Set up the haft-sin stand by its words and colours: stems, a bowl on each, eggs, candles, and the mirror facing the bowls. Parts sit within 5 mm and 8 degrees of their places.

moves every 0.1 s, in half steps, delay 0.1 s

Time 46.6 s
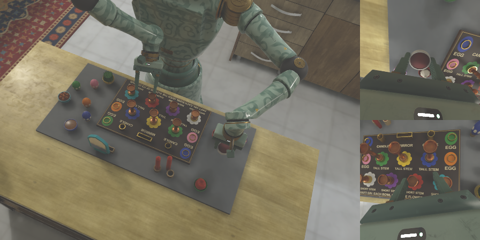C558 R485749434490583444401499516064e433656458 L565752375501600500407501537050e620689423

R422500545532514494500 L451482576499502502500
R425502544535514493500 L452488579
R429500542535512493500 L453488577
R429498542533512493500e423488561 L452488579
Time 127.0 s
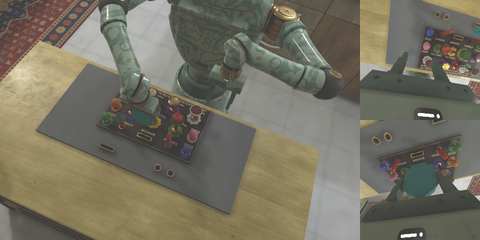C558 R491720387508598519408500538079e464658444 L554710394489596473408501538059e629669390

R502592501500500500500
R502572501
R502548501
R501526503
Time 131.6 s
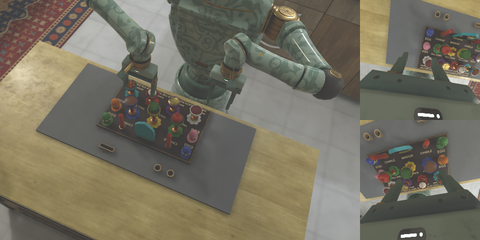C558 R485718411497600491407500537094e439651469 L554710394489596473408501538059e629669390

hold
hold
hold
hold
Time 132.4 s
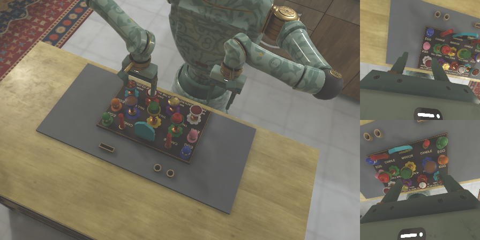C558 R485718411497600491407500537094e439651469 L554710394489596473408501538059e629669390

hold
hold
hold
hold
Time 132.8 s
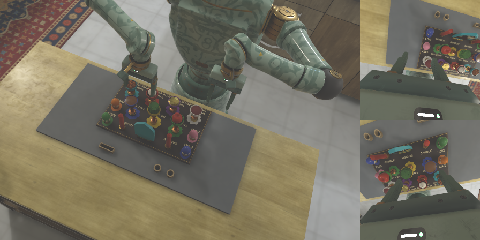C558 R485718411497600491407500537094e439651469 L554710394489596473408501538059e629669390

done
